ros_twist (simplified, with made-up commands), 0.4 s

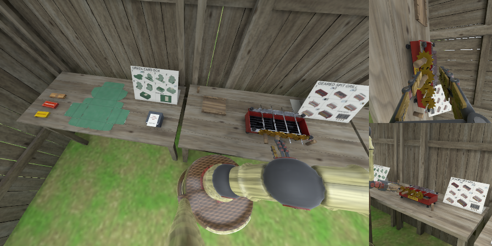R 159 -425 180, 88 -37 -29, 27 -11 96, 52. Base. Camera 33 173 919, 46 -8 -88, -18 -98 0

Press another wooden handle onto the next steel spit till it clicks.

twist: {linear: {x: 0.106, y: 0.062, z: 0.149}, angular: {x: 0.27, y: 0.66, z: 0.01}}
gripper: {position: 0.052}
cmd_vel: {linear: {x: 0.000, y: 0.000}, angular: {z: 0.000}}
